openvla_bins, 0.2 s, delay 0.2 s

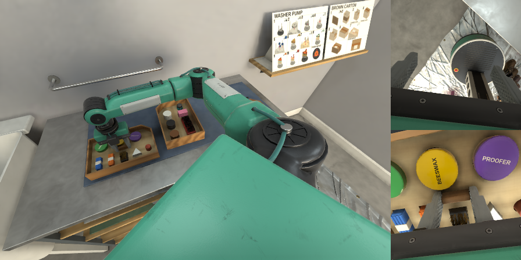R -311 72 627, 1 64 77, 93 -29 23, 40. L -512 192 142, 1 64 77, 64 -59 49, 110. Base. Head -50 50. Camera 572, -1 -64 -77

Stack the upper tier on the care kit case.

136 106 111 128 120 117 63 128 128 128 128 128 128 255 128 128 128 128 128
